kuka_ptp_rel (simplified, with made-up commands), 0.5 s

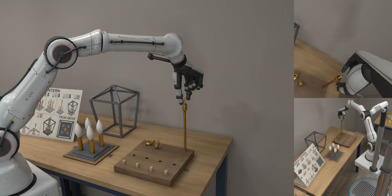R joints 26 35 63 7 61 -57, 775 -246 271, 0 0 -100, 99 10 0, 24, tips 21 35 177, 21 99 178, 9 62 105, -14 57 94, -30 55 85. Torso joints 576. Base. Camera -231 -965 680, 69 65 -31, 67 -74 -6

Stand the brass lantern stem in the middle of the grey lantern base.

PTP_REL {A1 -0.14, A2 0.39, A3 3.42, A4 2.51, A5 -4.23, A6 -0.57}
GRIP(11.9)
SET_thumb({thumb_x 1.0, thumb_y 8.3, thumb_z -0.3})
SET_index({index_x 0.4, index_y -10.1, index_z 0.2})
